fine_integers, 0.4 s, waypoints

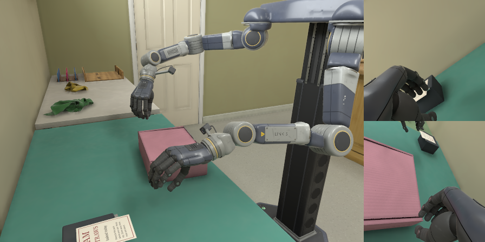R 590 -233 143, -1 2 -100, 65 76 1, 16, tips 15 32 124, 21 62 125, 4 63 125, -12 63 122, -28 65 110. L 696 199 112, 58 -2 -82, -82 3 -58, 42, tips 15 -18 124, 21 -76 125, 4 -75 125, -12 -76 122, -27 -78 109. Base. Camera 891 715 485, -41 -84 -35, -90 44 0
58991,-23312,14297,-10857,-29339,-181,1554,1532,3169,12414,2060,6190,12525,404,6256,12527,-1220,6270,12157,-2764,6502,10960,69604,19865,11183,-18346,19069,-6019,4176,1506,-1847,12449,2086,-7550,12533,415,-7496,12534,-1246,-7645,12190,-2723,-7811,10945,0,0,0

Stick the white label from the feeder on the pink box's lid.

58372,-23463,14283,-10295,-29698,-5,1570,1541,3142,12421,2040,6230,12524,402,6274,12534,-1223,6333,12160,-2756,6486,10957,75842,26902,9153,-17780,18671,-6749,4222,1511,-1768,12449,2085,-7602,12533,412,-7490,12537,-1249,-7628,12187,-2721,-7807,10947,9,3,1
